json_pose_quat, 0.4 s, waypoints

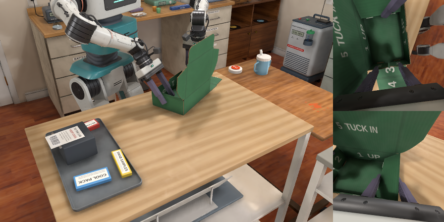R 466 -94 46, 59 8 -80, 7 -100 -5, 56. L 472 128 82, 0 -1 -100, -100 -4 0, 73. Base. Camera 1142 -991 695, -51 67 -54, 80 60 -1
{"right": {"position": [0.466, -0.094, 0.046], "rotation": [0.035, -0.949, -0.025, -0.313], "gripper": 0.056}, "left": {"position": [0.472, 0.128, 0.082], "rotation": [0.002, 0.722, -0.692, 0.005], "gripper": 0.073}, "base": [0.000, 0.000, 0.000]}

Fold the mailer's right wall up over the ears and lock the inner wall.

{"right": {"position": [0.468, -0.114, 0.033], "rotation": [0.009, -0.954, -0.020, -0.300], "gripper": 0.046}, "left": {"position": [0.469, 0.128, 0.070], "rotation": [0.001, 0.720, -0.694, 0.000], "gripper": 0.074}}
